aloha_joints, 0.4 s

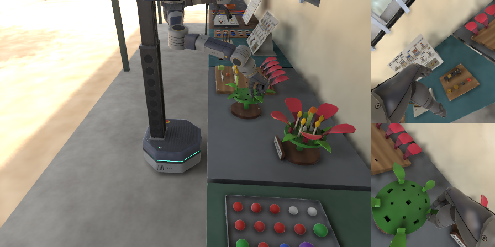R joints 75 80 -91 46 113 -58 -56, 513 -577 968, -1 -1 -100, 95 31 -1, 3, tips 16 33 124, 16 57 126, 7 45 63, -10 43 56, -22 42 51. L joints -17 99 82 122 -66 -101 -102, 370 370 1112, -1 0 -100, -100 0 1, 96, tips 15 12 123, 21 -106 124, 4 -106 125, -13 -107 122, -28 -104 102. Torso joints 649. Base. Camera 272 -1591 1519, -8 81 -58, 100 9 -2
[-0.296, 1.724, 1.426, 2.136, -1.153, -1.771, -1.777, 1.00, 0.015, 0.012, 0.123, 0.021, -0.106, 0.124, 0.004, -0.106, 0.125, -0.013, -0.107, 0.122, -0.028, -0.104, 0.102, 1.308, 1.394, -1.591, 0.809, 1.973, -1.021, -0.983, 0.03, 0.016, 0.033, 0.124, 0.016, 0.057, 0.126, 0.007, 0.045, 0.063, -0.010, 0.043, 0.056, -0.022, 0.042, 0.051, 0.649, 0.000, 0.000, 0.000]

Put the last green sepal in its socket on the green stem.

[-0.296, 1.724, 1.426, 2.136, -1.153, -1.771, -1.777, 1.00, 0.015, 0.012, 0.123, 0.021, -0.106, 0.124, 0.004, -0.106, 0.125, -0.013, -0.107, 0.122, -0.028, -0.104, 0.102, 1.298, 1.367, -1.579, 0.773, 1.977, -1.024, -1.007, 0.00, 0.018, 0.044, 0.121, 0.018, 0.046, 0.122, 0.007, 0.045, 0.062, -0.010, 0.043, 0.056, -0.021, 0.041, 0.051, 0.649, 0.000, 0.000, 0.000]
